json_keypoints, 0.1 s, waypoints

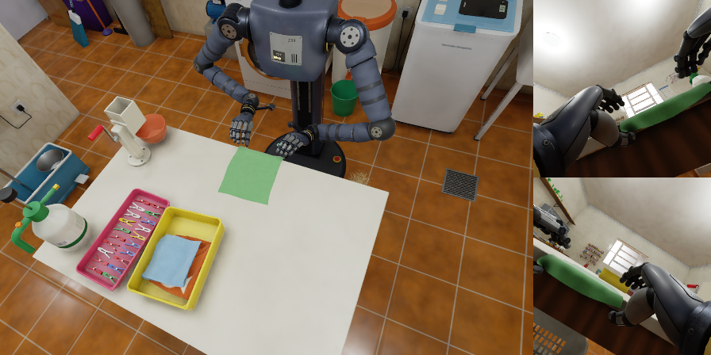R 381 -106 886, 84 20 -50, 50 8 86, 62, tips 15 8 124, 21 85 125, 4 86 125, -12 86 122, -27 88 109. L 393 62 882, 94 -28 -18, -19 0 -98, 57, tips 15 -11 125, 21 -83 125, 4 -83 125, -13 -83 122, -28 -85 109. Base. Camera 1043 398 1879, -45 -30 -84, -38 92 -12
{"right": {"points": [279.7, -129.6, 946.0, 360.2, -109.3, 850.2, 401.1, -102.8, 921.2], "thumb": [14.9, 8.3, 124.2], "index": [21.1, 85.2, 125.2], "middle": [3.7, 85.9, 125.3], "ring": [-12.4, 85.8, 121.9], "little": [-27.3, 87.8, 109.3]}, "left": {"points": [279.8, 95.6, 903.9, 385.6, 62.2, 844.1, 400.2, 61.8, 919.6], "thumb": [15.0, -10.9, 124.5], "index": [21.0, -82.9, 125.2], "middle": [3.9, -82.6, 125.1], "ring": [-12.7, -83.4, 121.9], "little": [-27.6, -85.5, 109.1]}, "base": [0.0, 0.0, 0.000]}

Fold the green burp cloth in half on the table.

{"right": {"points": [277.7, -131.0, 938.3, 364.6, -108.3, 848.8, 400.4, -103.6, 922.2], "thumb": [14.5, 7.4, 124.0], "middle": [3.8, 85.4, 124.8], "ring": [-12.4, 86.0, 121.9], "little": [-27.1, 87.8, 109.3]}, "left": {"points": [280.7, 94.4, 903.2, 386.6, 61.6, 843.6, 401.2, 61.3, 918.8], "thumb": [15.1, -11.0, 124.5], "index": [21.0, -83.1, 125.2], "middle": [3.9, -81.8, 125.0], "ring": [-12.7, -83.5, 121.9], "little": [-27.7, -85.6, 109.1]}}
